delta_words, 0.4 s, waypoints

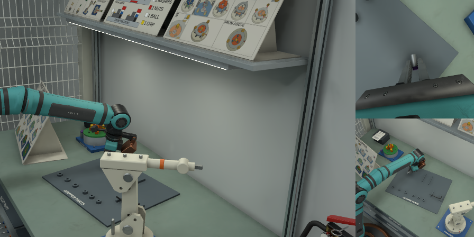R -272 756 1582, -26 96 13, -6 -15 99, 17. Base. Camera 797, 1 33 94, 100 -4 0

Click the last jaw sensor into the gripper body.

R right 10 up 5 near 3 tipaway 7 ccw 10 tipright 40 close 17 B500500500
